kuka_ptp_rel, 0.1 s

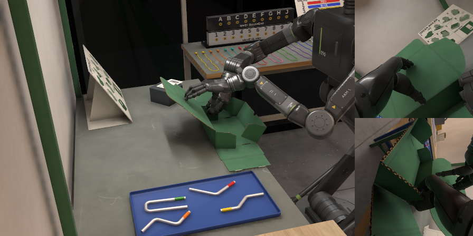R joints 47 42 -59 106 47 -48 -33, 517 -113 888, 57 -10 -82, 20 98 1, 0, tips 13 37 123, 20 49 125, 5 50 123, -12 50 120, -27 50 109. L joints 44 10 -47 96 -6 -62 44, 602 -13 993, 55 -12 -83, -81 18 -56, 96, tips 15 12 123, 21 -106 124, 4 -106 125, -12 -107 121, -28 -103 103. Torso joints 319. Base. Camera 959 1402 1646, -17 -88 -44, -98 21 -6

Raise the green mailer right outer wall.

R: GRIP(0.6)
L: PTP_REL {A1 -0.17, A2 0.21, A3 0.05, A4 1.80, A5 0.12, A6 -1.52, A7 -0.20}
L: GRIP(95.6)
